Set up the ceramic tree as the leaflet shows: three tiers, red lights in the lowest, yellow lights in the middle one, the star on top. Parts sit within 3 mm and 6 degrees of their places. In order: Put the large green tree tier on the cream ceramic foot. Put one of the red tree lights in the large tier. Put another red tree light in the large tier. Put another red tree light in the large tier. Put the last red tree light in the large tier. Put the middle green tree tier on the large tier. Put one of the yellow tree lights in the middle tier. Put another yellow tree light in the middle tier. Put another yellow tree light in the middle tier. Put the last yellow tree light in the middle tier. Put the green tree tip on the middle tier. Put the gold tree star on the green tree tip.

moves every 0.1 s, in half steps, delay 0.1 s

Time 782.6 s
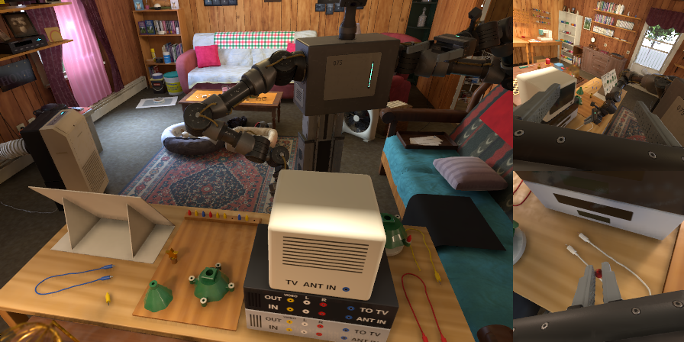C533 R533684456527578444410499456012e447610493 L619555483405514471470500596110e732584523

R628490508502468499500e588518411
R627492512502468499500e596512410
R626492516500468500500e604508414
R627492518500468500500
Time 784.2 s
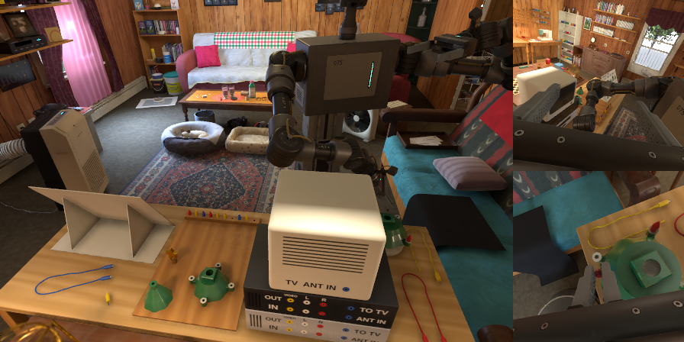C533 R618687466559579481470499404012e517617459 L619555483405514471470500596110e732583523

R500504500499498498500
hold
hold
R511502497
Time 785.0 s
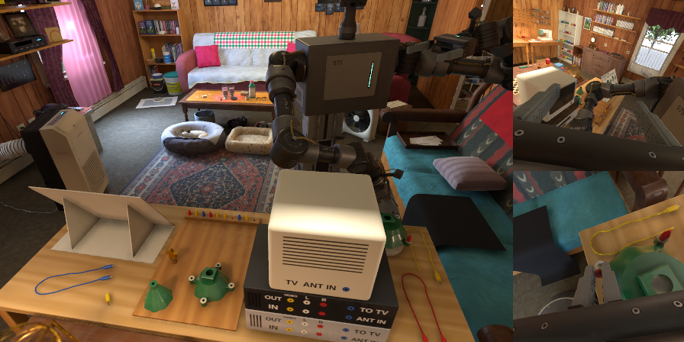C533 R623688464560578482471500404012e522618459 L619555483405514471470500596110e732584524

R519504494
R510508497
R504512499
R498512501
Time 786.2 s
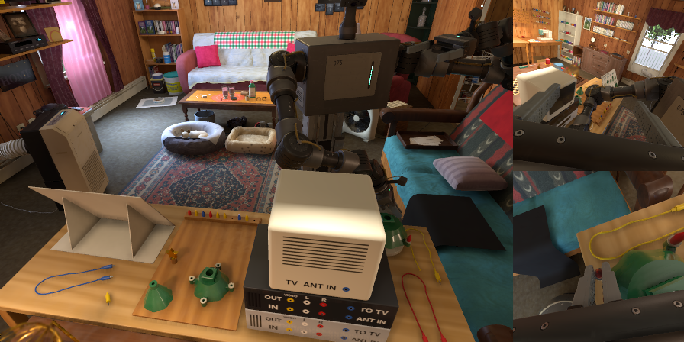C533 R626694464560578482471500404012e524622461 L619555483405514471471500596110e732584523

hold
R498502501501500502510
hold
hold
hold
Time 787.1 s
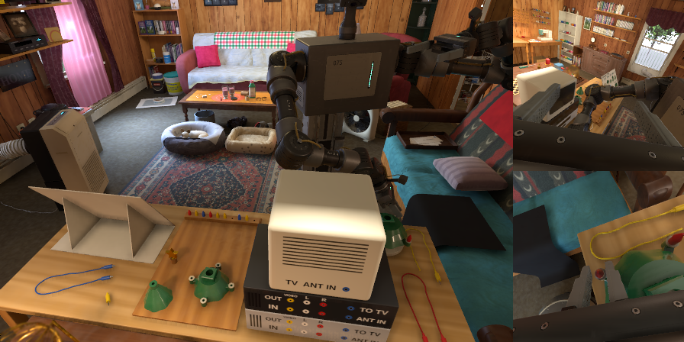C533 R626690464559579482471500404022e524619460 L619555483405514471471500596110e732584524

R452424485500504500500
R418446477500506500500e423454481
R391476472500508500500
R381498471500510500500
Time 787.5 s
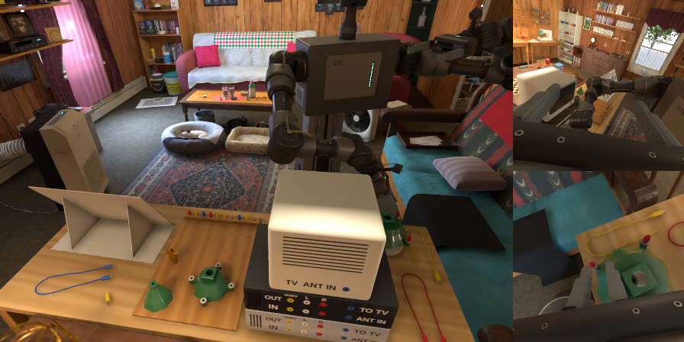C533 R613680460559579480468500405022e512611457 L619555483405513471471500596110e732584524

R377508474500512500500
R377512481502514499500
R379514486500516500500
R376514489500520500500
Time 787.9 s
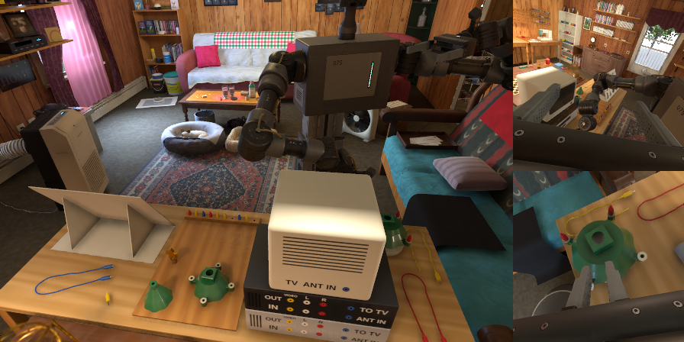C533 R589681457557579475460500409022e488611462 L619555483405514471471500596110e732584524

R377514495500522500500e386496551
R375512500500522500500e386492559
R374512505500524500500e389492569
R375514508500526500500e392494578
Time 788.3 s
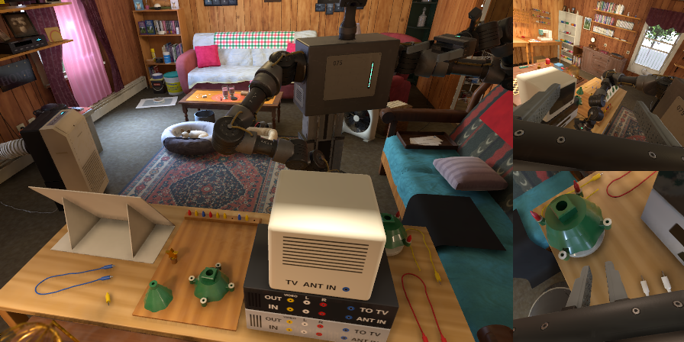C533 R566684457552579467447500415022e467610474 L619555483405514471471500596110e732584523

R378514512500528500500e400490582
R375514517500530500500e406488589
R376512518500530500500e411482592
R375512521500532500500e418478594
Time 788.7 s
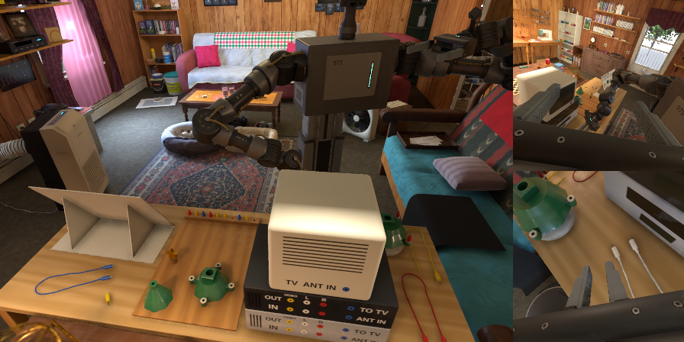C533 R543686460545579458432500427022e449608490 L619555483405514471471500596110e732584523

R378512524498532501500e428474593
R377512529498534501500e437470590
R376514531500536500500
R378512532499536498500
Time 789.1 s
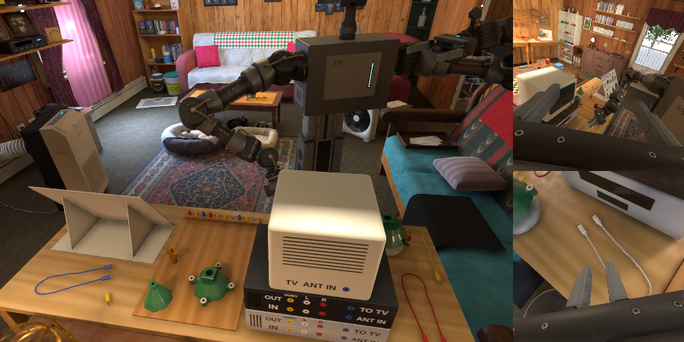C533 R519688465535579449417500444022e437602507 L619555483405514471471500596110e732584524

R379514534499536498500
R379512534498536501500
R377514535498536501500
R377512537498536501500
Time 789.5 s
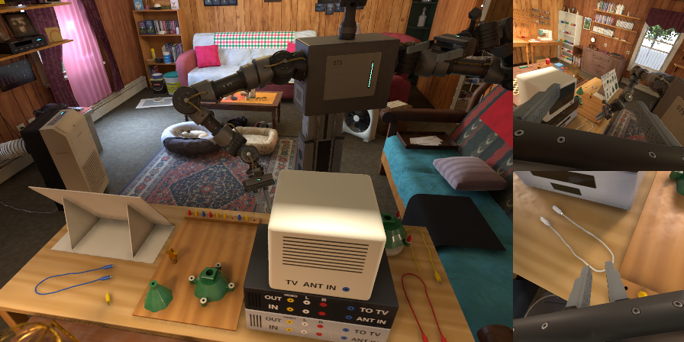C533 R496691472522578442407500464022e430595519 L619555483405514471471500596110e732584524

R378514539500536500500
R380512538500538500500
R378512539500538500500
R377512537500536500500
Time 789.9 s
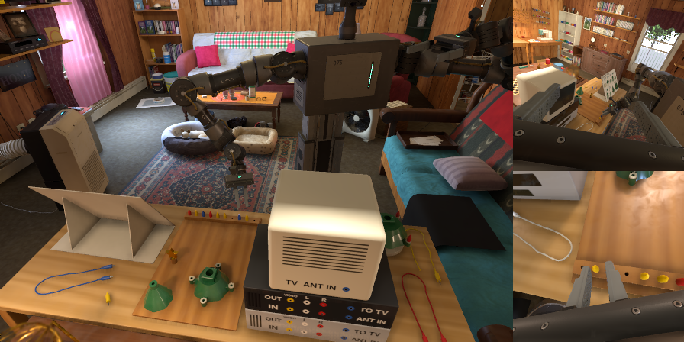C533 R474693480508578438401501488022e428589526 L619555483405514471471500596110e732584524

R377512537501536502500
R384512537501534502500
R403510531498530501500
R426508524498522501500
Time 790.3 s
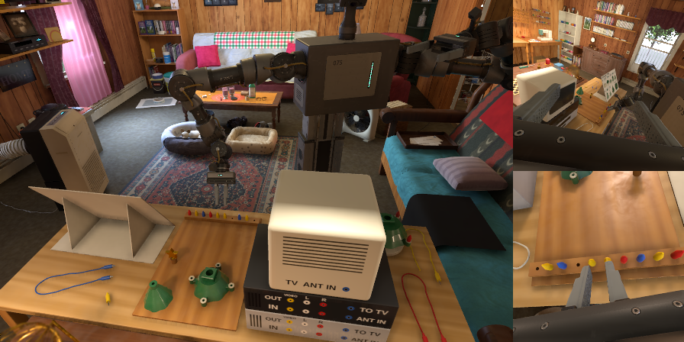C533 R452695487494578438400500510022e427585529 L619555483405514471471500596110e732584524

R458506513500514500500
R481502506
hold
hold
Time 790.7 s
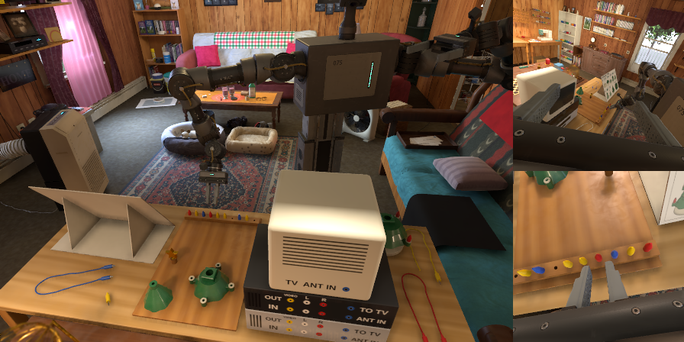C533 R446696489491578438401501516022e427584529 L619555483405514471471500596110e732584524

hold
R498506486
R496512474499500502500
R495516464
R495518464
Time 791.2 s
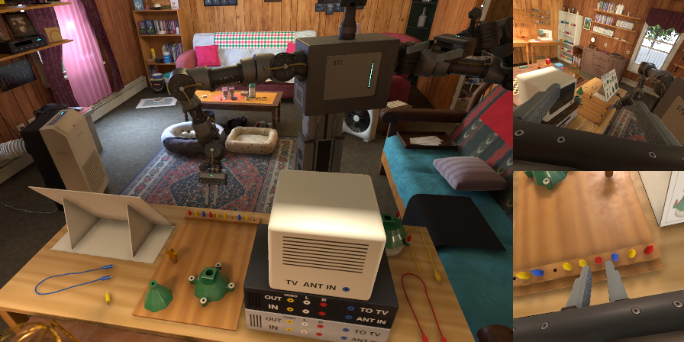C533 R446697486490578438401500516022e427586528 L619555483405514471471500596110e732584524

R495518470500502500500
R498516480
R499518490
R501522496
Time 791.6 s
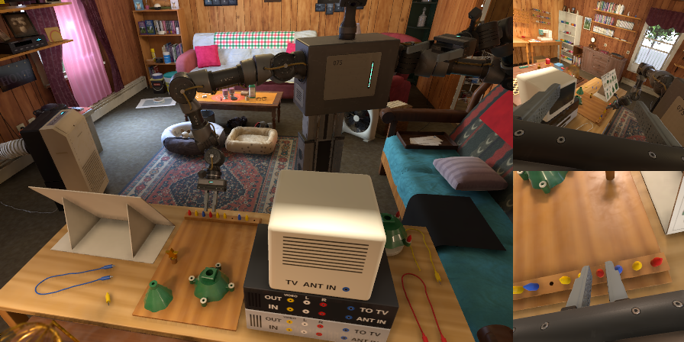C533 R445701481489578438401500516022e428589527 L619555483405514471471500596110e732583524

R500522500
R501518502
hold
hold
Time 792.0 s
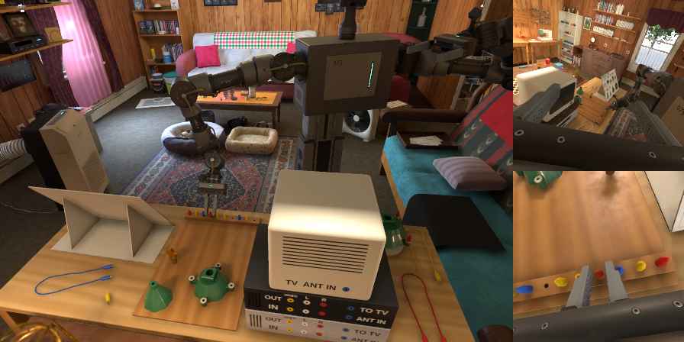C533 R445704480489578438401500516022e428592526 L619555483405514471471500596110e732584524

R500500500
hold
hold
R500500500500500500487
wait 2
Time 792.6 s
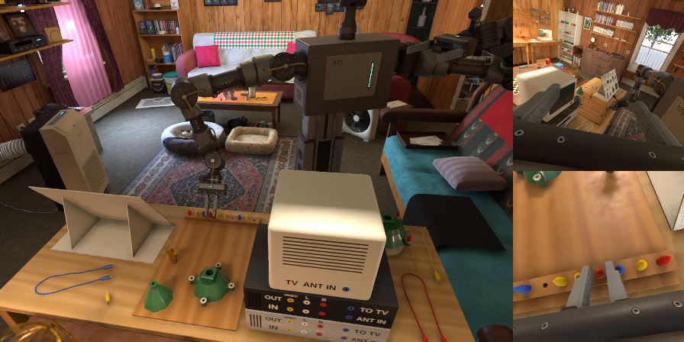C533 R445705480489578438401500517012e428592526 L619555483405514471471500596110e732584524

hold
R500494500
R500484500500500500496
R505470494500498500500
R514460485500494500500
